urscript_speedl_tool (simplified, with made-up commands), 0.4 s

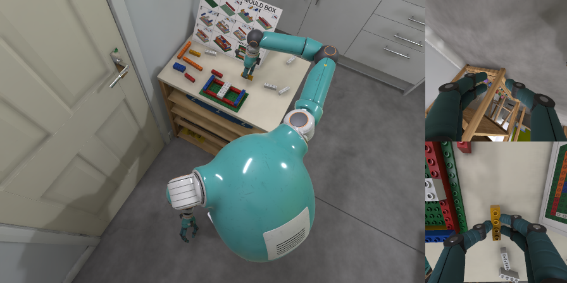R 197 1017 825, 0 100 0, 47 0 88, 9, tips 0 -14 144, 12 13 146, -12 13 146. L -106 1594 73, 5 66 -75, 79 43 44, 30, tips 0 24 146, 12 -23 147, -12 -23 147. Base. Camera 1828, 2 91 40, 100 -2 0

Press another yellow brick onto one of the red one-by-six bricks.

right: speedl(in_tool([0.025, -0.171, -0.074, -0.11, -0.16, 0.04]), a=5)
right: rq_move(255)
right: set_thumb([0.000, 0.006, -0.002])
right: set_index([0.000, -0.007, -0.003])
right: set_middle([0.000, -0.005, -0.003])
left: speedl(in_tool([0.000, 0.000, 0.000, 0.00, 0.00, 0.00]), a=5)
left: rq_move(194)
left: set_thumb([0.000, 0.000, 0.000])
left: set_index([0.000, 0.000, 0.000])
left: set_middle([0.000, 0.000, 0.000])
set_base([0.000, 0.000, 0.000])
